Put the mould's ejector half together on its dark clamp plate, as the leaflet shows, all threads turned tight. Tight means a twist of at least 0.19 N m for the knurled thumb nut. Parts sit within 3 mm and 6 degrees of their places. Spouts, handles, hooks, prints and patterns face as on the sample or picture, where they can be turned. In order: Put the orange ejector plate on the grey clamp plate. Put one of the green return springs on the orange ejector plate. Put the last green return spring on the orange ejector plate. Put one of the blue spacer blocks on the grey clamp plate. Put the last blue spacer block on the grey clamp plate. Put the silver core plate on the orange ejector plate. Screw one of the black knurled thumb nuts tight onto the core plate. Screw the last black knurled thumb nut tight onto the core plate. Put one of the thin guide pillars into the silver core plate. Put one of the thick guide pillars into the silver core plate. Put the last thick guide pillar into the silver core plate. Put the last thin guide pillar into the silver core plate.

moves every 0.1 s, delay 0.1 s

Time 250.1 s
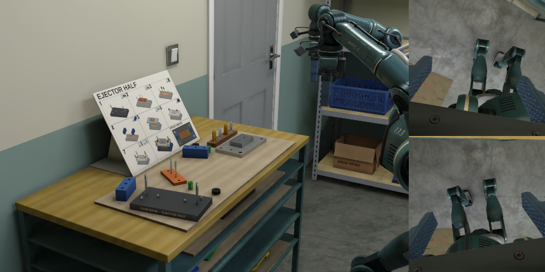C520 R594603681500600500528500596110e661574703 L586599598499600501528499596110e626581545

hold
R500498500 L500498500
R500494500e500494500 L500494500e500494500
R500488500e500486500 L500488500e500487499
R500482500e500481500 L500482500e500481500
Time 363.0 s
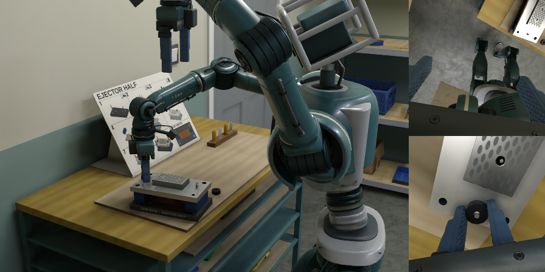C520 R455660591500600501502501400027e513587634 L484558522499600501526499596110e525540470

R500500500500554501500
R500500500500554500500
R500500500500554500500e501491494
R500500500500554500500
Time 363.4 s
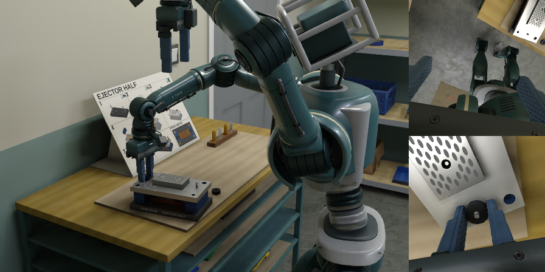C520 R455660591500600501437501422027e513586633 L484558522499600501526499596110e525540470

R500500500500555501500
R500500499500553501500
R500500500500480500500
hold
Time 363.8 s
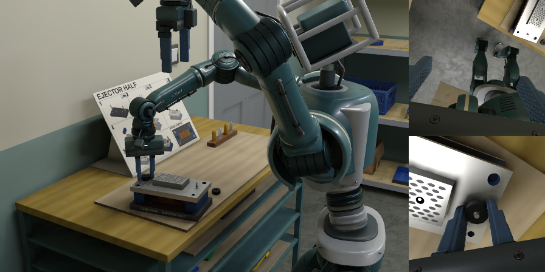C520 R455660591500600501401500488027e513582631 L484558522500600501526499596110e525540470

hold
hold
hold
R499500501500505500500
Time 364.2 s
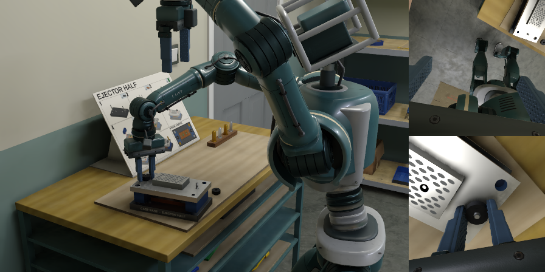C520 R455660591500600501410501456026e513584632 L485558522499600501526499596110e525540470

R499500501500512500500
R499500501500512500500
hold
hold
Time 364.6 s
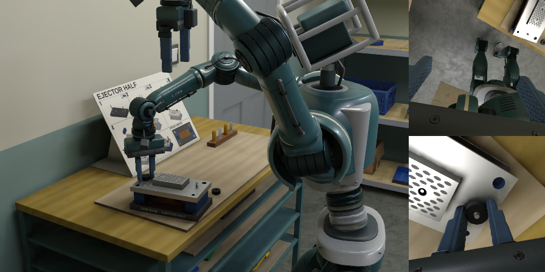C520 R455660591500600501407501464026e513583632 L485558522499600501526499596110e525540470

R499500501500504500513
hold
hold
hold
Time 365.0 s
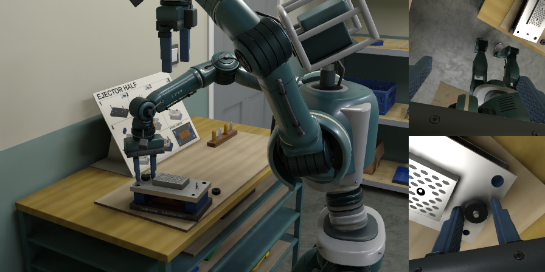C520 R454660591500600501406501466039e513583632 L484558522499600501526499596110e525540470

R501499499
R501494499500500500500
R501487500500498500500
R503481501500491500500
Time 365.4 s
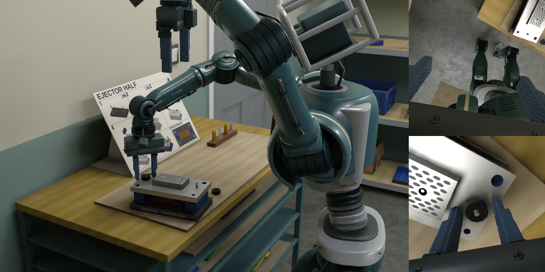C520 R455658591500600501406501467039e514583632 L484558522499600501526499596110e525540470

R506479501500484500500
R508484502500474500500
R509490502500467500500
R511494503500463500500
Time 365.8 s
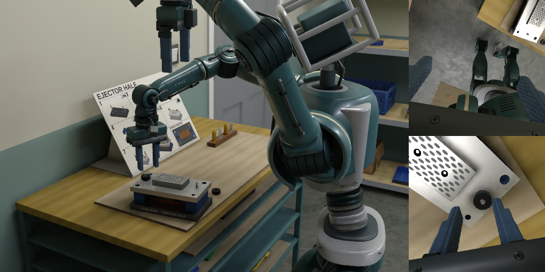C520 R457651592500600501420501440039e516579635 L485558522499600501526499596110e525540470

R512495503500462501500
R514497504500461501500e506496513
R515498504500461500500
R517498504501461500500
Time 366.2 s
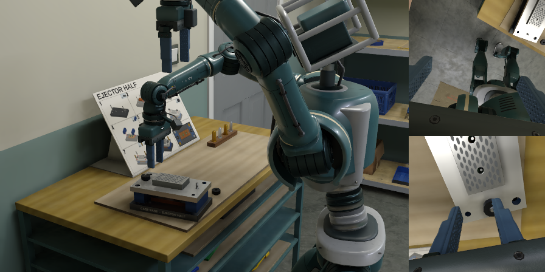C520 R463649593499600500465500406039e518578641 L485558522499600501526499596110e525540470

R518499504501461500500
R519499504500461500500
R519500505500461499503
R520500505500461500500
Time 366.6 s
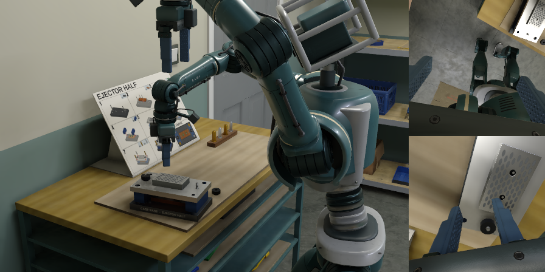C520 R471648595499600500523500403039e522578648 L484558522500600501526499596110e525540470

R521501505500461500500
R521501505501461500500
R521502506501461500500e510500514
R522502505500461500500
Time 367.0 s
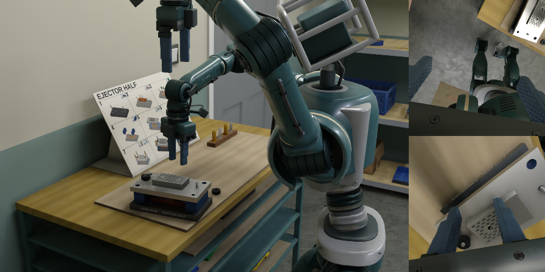C520 R481649598499600500578501438042e526579656 L484558522500600501526499596110e525540470

R522503505500462500500
R521504506501462499500
R521505506501461499500
R521505505500461500500
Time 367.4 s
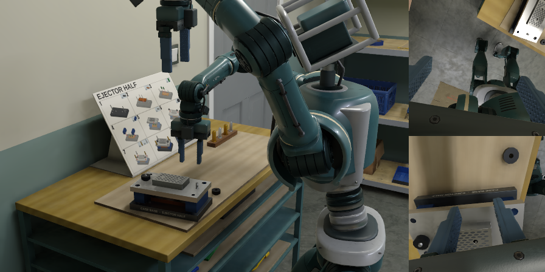C520 R489650600499600500599500484042e530581661 L484558522500600501526499596110e525540470

R521505505500461500500e509504511
R520506505501461500500e508505510
R519508504501461500500e508505510
R517509504500461499500
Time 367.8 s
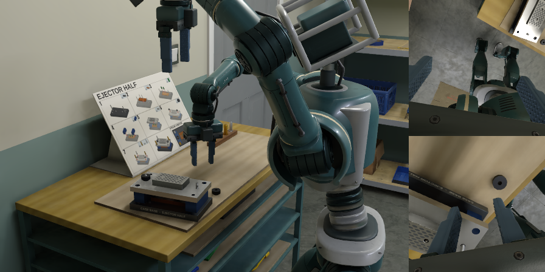C520 R499653602499600499588501548042e534584667 L484559522499600501526499596110e525540470

R516509504500461499500
R516509504500461500500
R515510504501461500500
R513511503501462500500e504505505
